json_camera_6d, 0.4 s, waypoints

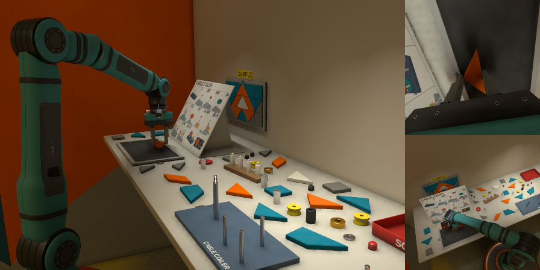R -176 27 1539, 3 98 22, -93 11 -36, 42. Camera 389, -3 -98 -22
{"arm": {"position": [-0.176, 0.027, 1.539], "rotation": [0.377, 0.188, -0.907, -0.926, 0.110, -0.362], "gripper": 0.042}}

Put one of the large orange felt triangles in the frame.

{"arm": {"position": [-0.176, 0.038, 1.543], "rotation": [0.377, 0.188, -0.907, -0.926, 0.109, -0.362], "gripper": 0.039}}
